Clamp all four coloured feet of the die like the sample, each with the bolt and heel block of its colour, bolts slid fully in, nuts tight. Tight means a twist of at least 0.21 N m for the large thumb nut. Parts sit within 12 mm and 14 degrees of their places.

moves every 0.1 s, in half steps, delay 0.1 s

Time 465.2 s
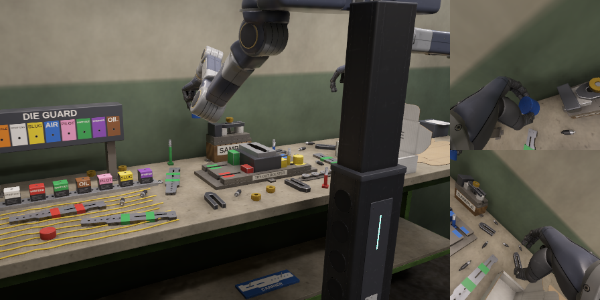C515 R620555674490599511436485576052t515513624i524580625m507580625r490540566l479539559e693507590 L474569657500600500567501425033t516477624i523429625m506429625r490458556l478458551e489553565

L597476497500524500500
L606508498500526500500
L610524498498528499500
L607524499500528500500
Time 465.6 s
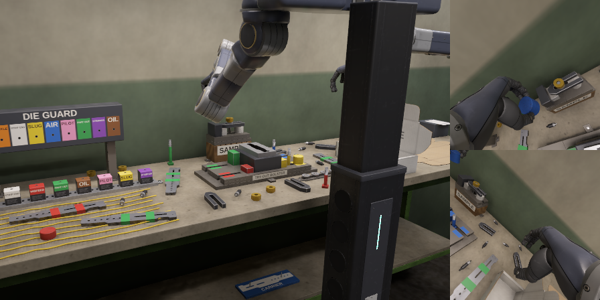C515 R620555674490599511436485576052t515513624i524580625m507580625r490540566l479539559e693507590 L495566657499600500552500415033t516477624i523429625m506429625r490458556l478458551e492553567

L607524499501526498500
L606526498501526498500e523510503
L608524497500528500500e521506507
L608524497500528500500e527504510
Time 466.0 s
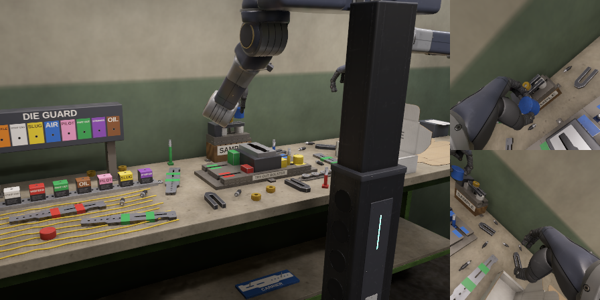C515 R620555674490599511436485576052t515513624i524580625m507580625r490540566l479539559e693507590 L518572658500600500534500406033t516477624i523429625m506429625r490458556l478458551e498556568

L606524498500526500500e527502512
L606524498501526498500
L607524499501528498500
L604530497500526500500
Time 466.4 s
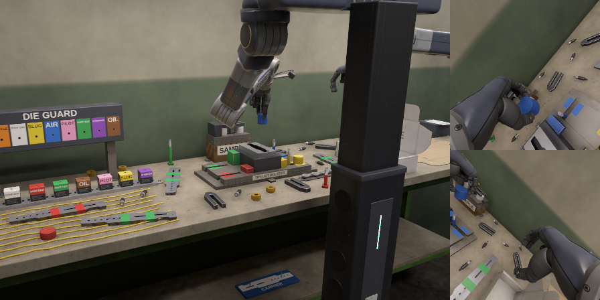C515 R620555674490599511436485576052t515513624i524580625m507580625r490540566l479539559e693507590 L542578658500600500514500401033t516477624i523429625m506429625r490458556l478458551e505557570

L590548496500522500500
L572570498501518498500
L540590497501512498500
L514598496
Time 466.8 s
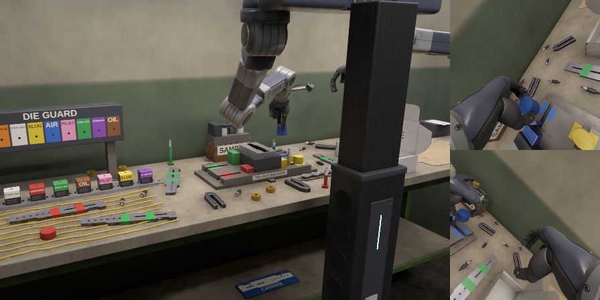C515 R620555674490599511436485576052t515513624i524580625m507580625r490540566l479539559e693507590 L559589658500600500499500400033t516477624i523429625m506429625r490458556l478458551e511558572

L499586497e504514484
L497562496e500508491
L496530498e500502496
L497508496
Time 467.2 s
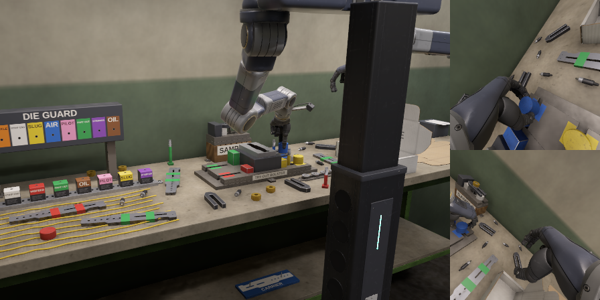C515 R620555674490599511436485576052t515513624i524580625m507580625r490540566l479539559e693507590 L561608658500600500497500400033t516477624i523429625m506429625r490458556l478458551e513561568

L499496497
hold
L499496497
L498506499
L498516499
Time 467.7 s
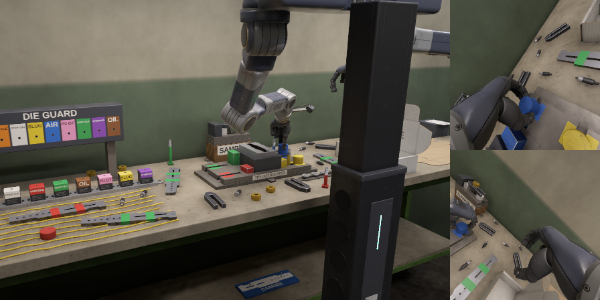C515 R620555674490599511436485576052t515513624i524580625m507580625r490540566l479539559e693507590 L561609658500600500497500400033t516477624i523429625m506429625r490458556l478458551e513561568

L497512496
L500502496
Lt500481495m499510496r500499499
hold
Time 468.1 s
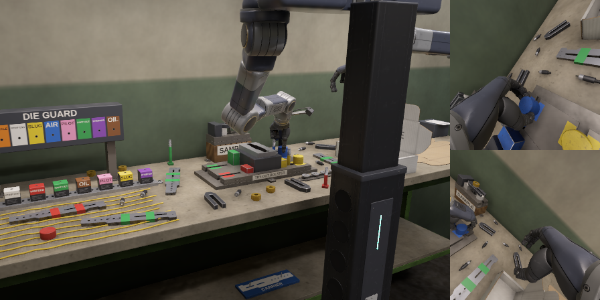C515 R620555674490599511436485576052t515513624i524580625m507580625r490540566l479539559e693507590 L561612659500600500497500400033t516477624i523429625m506429625r490458556l478458551e514562568

L499498497t500486497i499507499m500508498r500499500
Lt501495499i500502499m501503499r500501500
Lt501501500i500499500m501499500
Lt501502500i500498500m500498500
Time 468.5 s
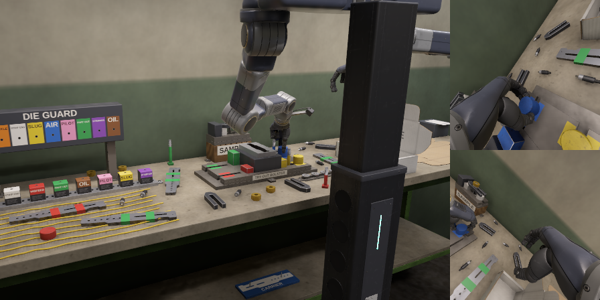C515 R620555674490599511436485576052t515513624i524580625m507580625r490540566l479539559e693507590 L561612659500600500497500400035t516479624i524429625m507428625r490458556l478458551e514562568

R496502498 L499498497500502500500t500503500i500496500m500497500
R478516502 Lt500503500i500495500m500496500
R460534508498500499500e490502544 L499494497500500500500t500506500i500494500m500493500r500502503l501502502
R443550513497502496500e481510565 L499472497t499505500m500495500r500501506l501503503
R432560516497502496500e475524573 L496444498i500497500r500501504l500501504
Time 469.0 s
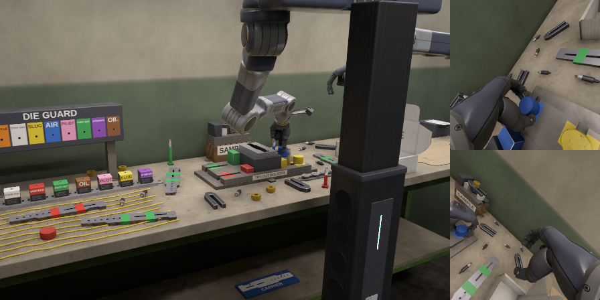C515 R616559675490599510436486576052t515513624i524580625m507580625r490540566l479539559e692508595 L561611658500600500496500400044t516483624i524423625m507423625r490459557l478459552e514561568

R425566517497502496500 L489420492500498500500r500500503l500501504
R425566517497502496500 L476414481500496500500r500499504
R426564515497502496500 L449440459500492500500
R426564515497502496500 L426476440500490500500r500500502l501500502
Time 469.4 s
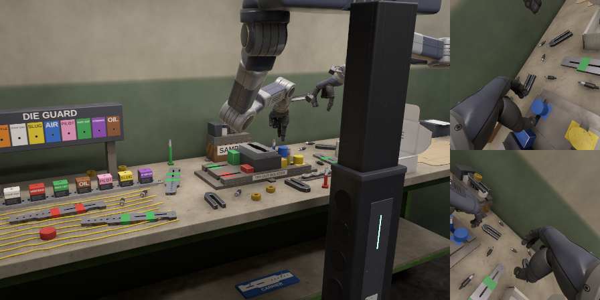C515 R603571679493599508437489577052t515513624i524580625m507580625r490540566l479539559e685515611 L560599658500600500497500400050t515486624i524420625m507420625r490460562l478461556e511561568

R426566515497502496500 L413496433500490500500r500500502
R426566515496502498500 L412502432500488500500l500500502e484532419
R428566516496502498500 L410502436499488502500r500500501
R429566518497502496500e428542545 L409502442497488501500
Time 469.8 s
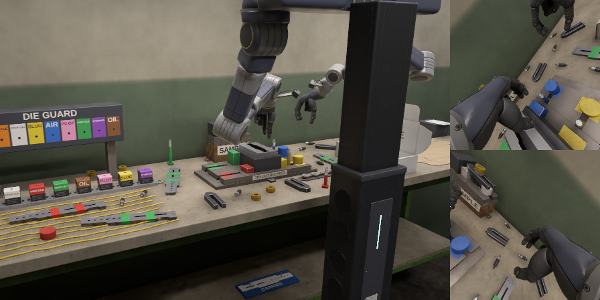C515 R587586683496600505438493578052t515513624i524580625m507580625r490540566l479539559e672527623 L544593646500600501505501400051t515486624i524420625m507420625r490459565l479461558e507568552

R429566518499502497500e425536542 L404502451497488501500
R427564518499502497500 L400502462500488500500
R427564518496502498500 L394502477500488500500
R430562517496502498500 L392500490499490502500
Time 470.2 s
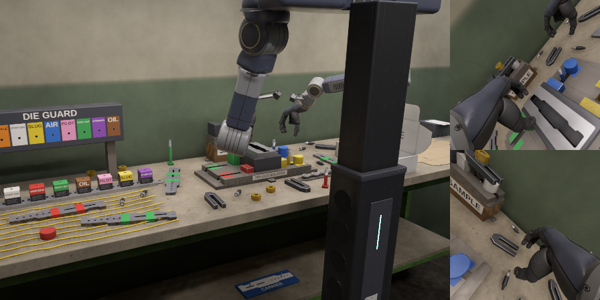C515 R569603688498600502439497579052t515513624i524580625m507580625r490540566l479539559e656536632 L521594634500600501515501401051t515486624i524420625m507420625r490459566l478461559e509573537

R443550513 L393500504499490502500
R460534508501502498500 L394500516500490500500
R481516506 L396500524500492500500
L400498530500492500500
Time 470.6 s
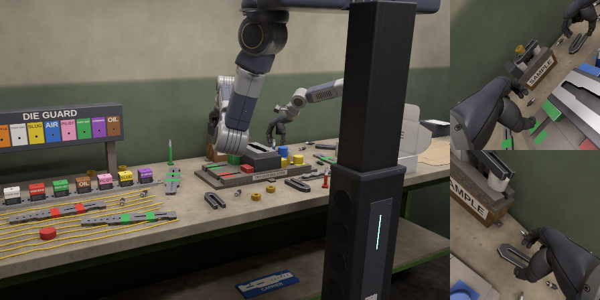C515 R558614690500600500440500580052t515513624i524580625m507580625r490540566l479539559e641541636 L500594634500600500522500402051t515486624i524420625m507420625r490459566l478461559e506572536

R501498498 L401498533502492501500
L400498535502490501500
L400498535500490500500
L400498535500492500500e446460537
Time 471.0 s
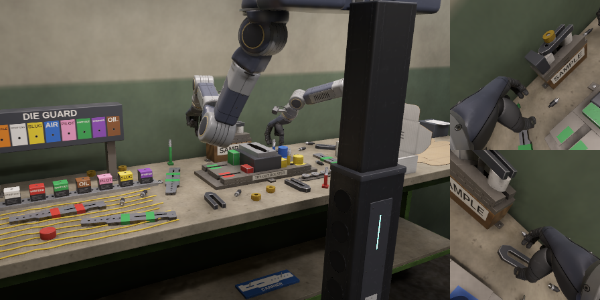C515 R556615691500600500440500580052t515513624i524580625m507580625r490540566l479539559e640541636 L475594642500600500529500404051t515486624i524420625m507420625r490459566l478461559e495566543

L401500533502492501500e451456537
L404500530502492501500
L422498526502494501500
L445498518501496503500
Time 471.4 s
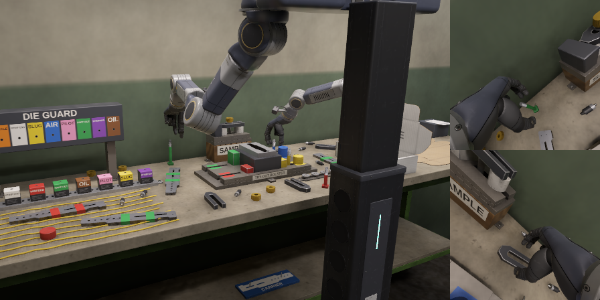C515 R556615691500600500440500580052t515513624i524580625m507580625r490540566l479539559e640541636 L453594649501600500535500406051t515486624i524420625m507420625r490459566l478461559e485557551

L473498508
L492496502502498501500
Lm499496500
Lm499495500
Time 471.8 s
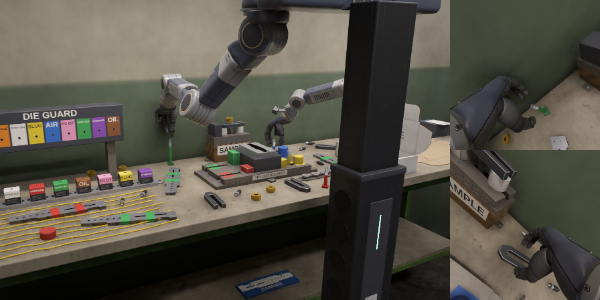C515 R556615691500600500440500580052t515513624i524580625m507580625r490540566l479539559e640541636 L446594652500600500536500407049t515486624i524420625m507424625r490459566l478461559e482553555

L497498501m499494500
Lm498493500
R500498500 Lm498493500
R501498503 Lm498492500
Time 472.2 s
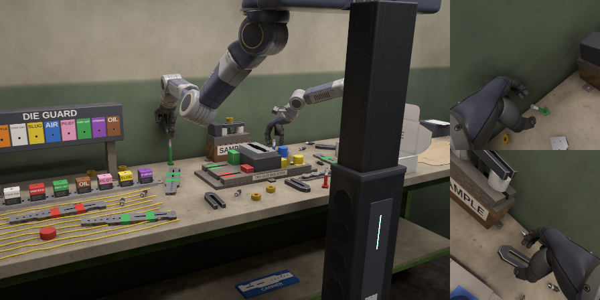C515 R556615691500600500440500580052t515513624i524580625m507580625r490540566l479539559e640541636 L446594652500600500536500407049t515486624i524420625m507424625r490459566l478461559e482553555

hold
Lm498492499
Lm499491499
hold
R498512499
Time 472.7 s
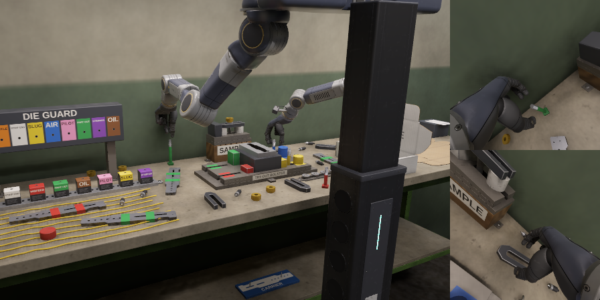C515 R556615691500600500440500580052t515513624i524580625m507580625r490540566l479539559e640541636 L446595652500600500536501407050t515486624i524420625m506422625r490459566l478461559e483554555

R496534500e484508500 Lm498491500
R496546500 Lm498491500
R496546498 Lm498491500
R498532499 Lm498490500
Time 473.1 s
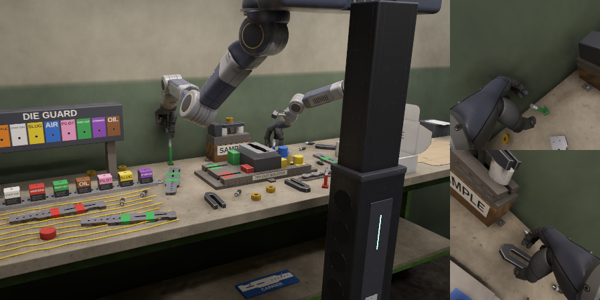C515 R556621691500600500440500580052t515513624i524580625m507580625r490540566l479539559e637543636 L446595651500600500536501407050t515486624i524420625m506421625r490459566l478461559e483554555

R498514499
hold
R500500500
hold
Rt500505500i500495500m500495500
R498500499500498500500
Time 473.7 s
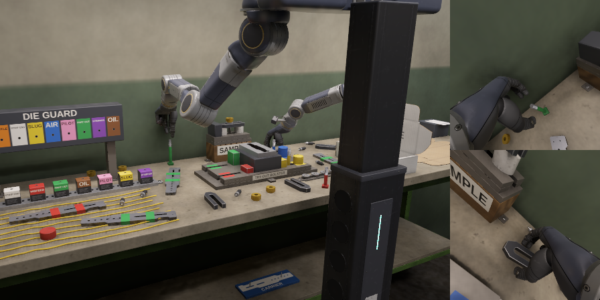C515 R556625691500600500440500580052t515513624i524580625m507580625r490540566l479539559e635545635 L446595651500600501536501407051t515486624i524420625m506420625r490459566l478461559e483554555

Rt500505500i500495500m500495500
Rt500504500i500495500m500495500
Rt500504500i500495500m500495500
Rt500504500i500495500m500498500
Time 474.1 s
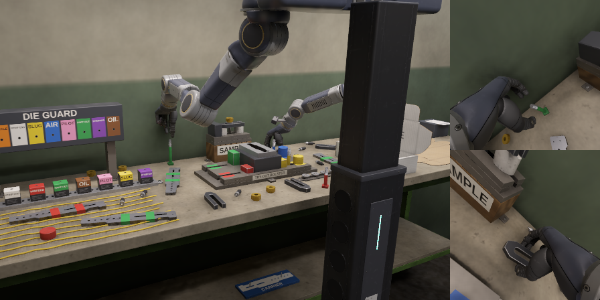C515 R556625691500600500439500579040t515519624i524574625m507574625r490540566l479539559e635545635 L446595651500600501536501407051t515486624i524420625m506420625r490459566l478461559e483554555

Rt500501500i500499500
Rt501511498i499495499m499495499r500500499l500500499
Rt502522494i499490497m499490496r500500497l500500497 Lm499491499
Rt502529491i498486496m499487495
Rt502527492r500500497l501500497
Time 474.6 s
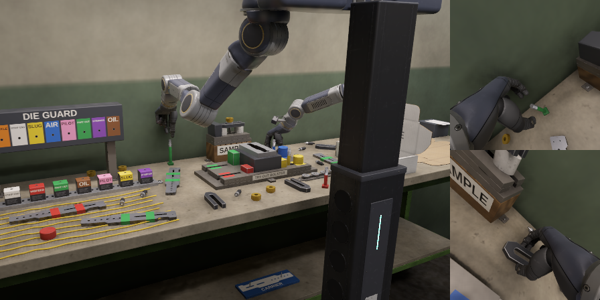C515 R556625691500600500439500580035t515521624i524572625m506572625r490540565l479539558e635545635 L446595651500600501536501407051t515486624i524420625m506420625r490459566l478461559e483554555

R500498500t502528492i499485497m500486496r500500497
R500492500r500500497l501501498
R500480500r500500497l500500498
R498458499500502500500 Lm498490500
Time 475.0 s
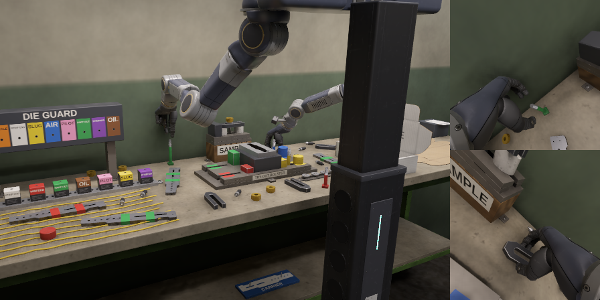C515 R556625691500600500439500580034t515522624i524571625m506571625r490540561l479540555e636544635 L446595651500600501536501407050t515486624i524420625m507421625r490459566l478461559e483554554

R498434495t503528491m499486495r500501497l500500498e521474511
R495422475500502500500e529474509
R492426443500506500500e531490496
R491434420500510500500i498485496r499501499l500501499
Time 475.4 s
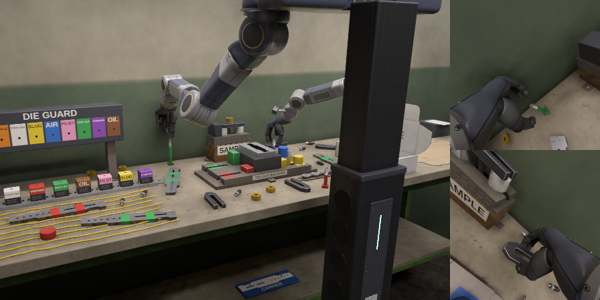C515 R556613689500600500440500580034t515522624i524571626m506571625r490541558l479540553e640541636 L446595651499600501536501407051t515486624i524420625m506420626r490459566l478461559e483554554

R490438413498510499500
R490440413498510499500
R490440413498510499500r500501499l500501499e504506493
R489446415500510500500e495506497
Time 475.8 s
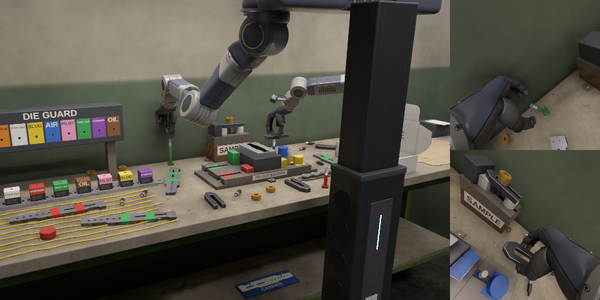C515 R554600672500600500447499585034t515522624i524571626m506571625r490541557l478541552e646543633 L446595651500600501536501407051t515486624i524420625m506420626r490459566l478461559e483554554

R489454415500510500500e487508500
R490480433498508499500 Lm498492499
R495518468
R498532492
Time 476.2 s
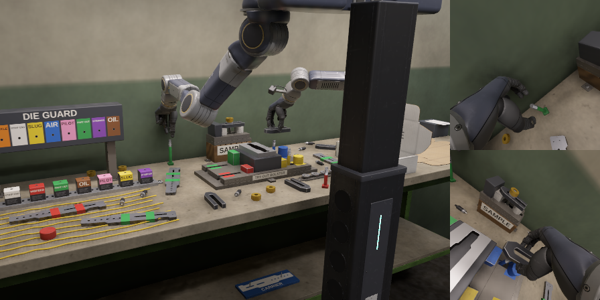C515 R552591655499600501453499588034t515522624i524571626m506571625r490542556l478542551e644545632 L446595651500600501536501407051t515486624i524420625m506420625r490459566l478461559e483554555

R500518500
hold
hold
R498498499
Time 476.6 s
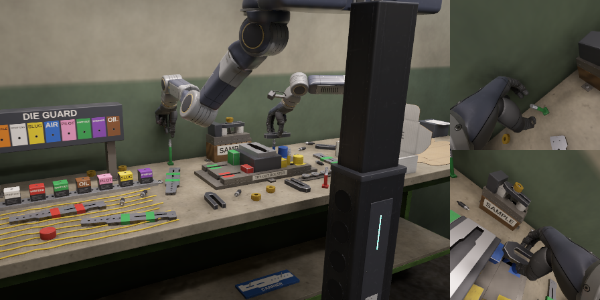C515 R552595654500600500453500588034t515522624i524571626m506571625r490542556l478542551e644547630 L447595651499600501536501407051t515486624i524420625m506420625r490459566l478461559e483554554

R498506499
R496520500500498500500
R497532501
R497542501e498510492
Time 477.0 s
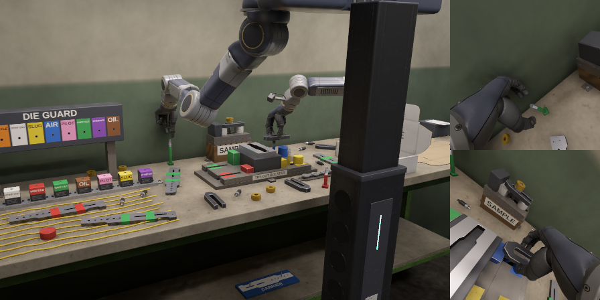C515 R552598654500600500452500588034t515522624i524571626m506571625r490542556l478542551e644547630 L446595651500600501536501407051t515486624i524420625m506420625r490459566l478461559e483554554

R498542499e498508492
R499532497e497508494 Lm499491500
R501518498
hold
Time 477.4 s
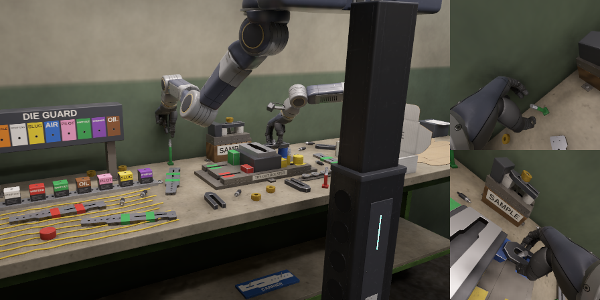C515 R552607654500600500452500588034t515522624i524571626m506571625r490542556l478542551e644550628 L446595651499600501536501407051t515486624i524420625m506420625r490459566l478461559e483554554

hold
R499502502t502521494i498489497m500489496r500501500 Lt500496500i500504500m499500500
Rt501507499i499496499m500496499 L493498505t500488500i500512500m500511500
R500500500t500499500i500501500m500501500r500499500 L492514507498496499500i500512500m500512500
Rt500499500i501503500m500503500r500499500 L492536507t500495499i500502499m500502499
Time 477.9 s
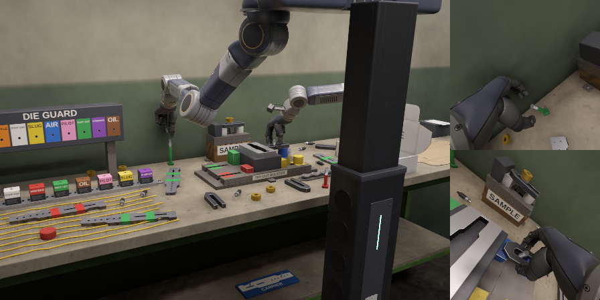C515 R552607654499600500452500588035t515521624i524571625m507571625r490543556l478542551e644550628 L446594652499600501536501407041t515482624i524425625m507425626r490459566l478461559e482554555

Rt500498500i500504500m500504500 L497546505t501487497i499505499m499505498r500500497l501499498
R501496498t500497500i500505500m500505500 L501546503t502480495i499509498m499506498
R500472500t500493500i500507500m500507500r500500503l500498504 L501550503t502481495i499511498m499505498r500500497l501499497
R500444500t500495500r500499504l500499503 L502550501t501489497m500504499r500500497
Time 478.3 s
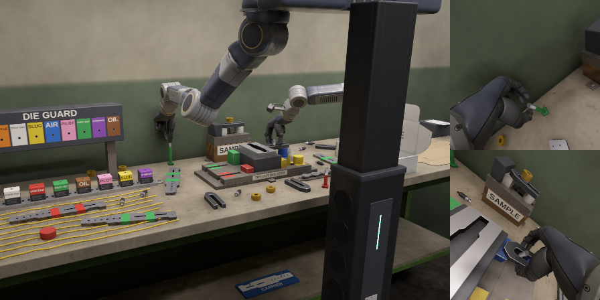C515 R552607654500600500452500588042t515518624i524575625m507575625r490542556l478542551e644550628 L445603653499600501538501407014t516465622i523435624m506437623r490459564l479461558e484554556

R511424497502500501500i500503500r500499507l501498505e511474517 L502546496t498516504i501494502m501492503r500500502l500500502
R527416496504500502500l501500503e525470513 L503548495t498520505i501492502m501488504r500501503l500501503
R556424498508500502500r500500504l500500503e556472494 L504546497t498519504i501493502m501488504
R580438500511500506500l500500502e584472470 L502536501t500505501i500499500m500491502r499500502
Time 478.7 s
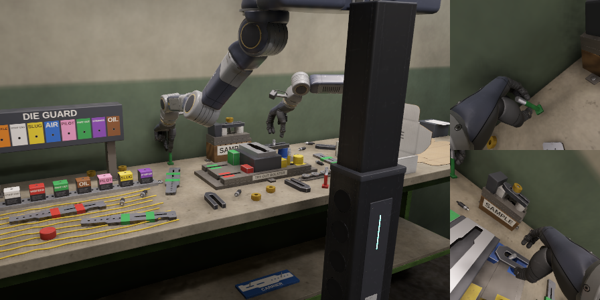C515 R553594654499600501452499588052t515513624i524580625m507580625r490540562l478540556e647545630 L445612653500600500538500407015t516466623i523435625m506437624r491459563l479460557e485554558

R591444499512500507500r500500502e598468453 L502520501t500498500l500500501
R591448499511498506500l500500501 Lr500500501
R572458500509498505500l500500501 Li500501500
R550470500507500504500 Lt500499500
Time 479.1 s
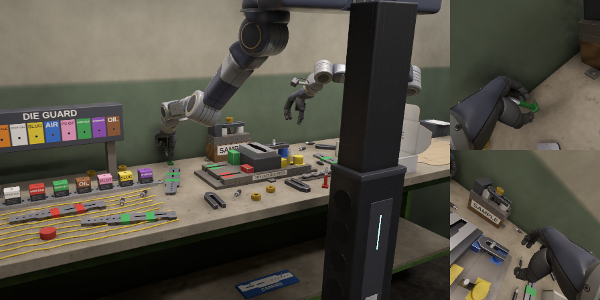C515 R572579654494599510452488587053t515513624i524580625m507581625r490541565l478540558e667538621 L445619653500600500538501407028t515475625i524432625m506431626r490460566l479461560e486554558

R525484500
R509494500 Lm500497500
Rl501499501
hold
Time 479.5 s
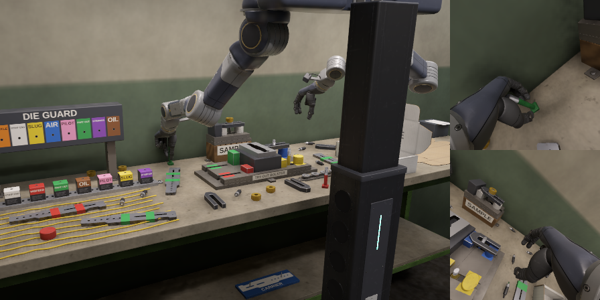C515 R580575654492599513453485587053t515513624i524580625m507581625r490541566l478540559e674535614 L445619653500600500538501407027t515474625i524433625m506431626r490460566l479461560e486554559

Lm501497500
hold
hold
Lt500498500i500501500m500498500
